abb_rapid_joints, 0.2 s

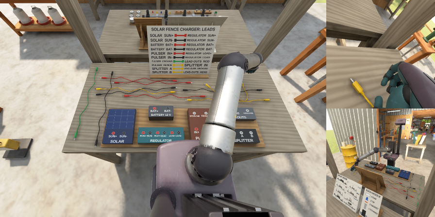R joints 19 77 -37 49 46 27 -7, 682 -417 905, 0 0 -100, 70 -71 0, 13, tips 17 27 106, 17 66 108, 7 44 74, -10 40 66, -22 40 59. Torso joints 776. Base. Head 0 62. Camera 8 154 1642, 47 0 -88, 0 -100 0
MoveAbsJ [18.6,77.5,-37.4,48.8,46.3,26.9,-7.2], vmax, fine, tool0;
g_MoveTo 12.6;
Set_thumb [17.3,27.3,106.5];
Set_index [17.3,66.2,107.7];
Set_middle [6.6,43.6,74.4];
Set_ring [-10.1,40.0,65.8];
Set_little [-21.8,39.5,59.1];
Set_torso [776.0];
Set_base [0.0,0.0,0.0];
Set_head [0.0,61.9];

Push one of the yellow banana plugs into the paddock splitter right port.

MoveAbsJ [18.8,77.6,-37.4,48.6,46.3,27.0,-7.2], vmax, fine, tool0;
g_MoveTo 13.0;
Set_thumb [17.3,26.8,107.1];
Set_index [17.9,67.1,107.8];
Set_middle [6.6,43.6,74.5];
Set_ring [-10.2,40.0,65.9];
Set_little [-21.3,39.5,58.4];
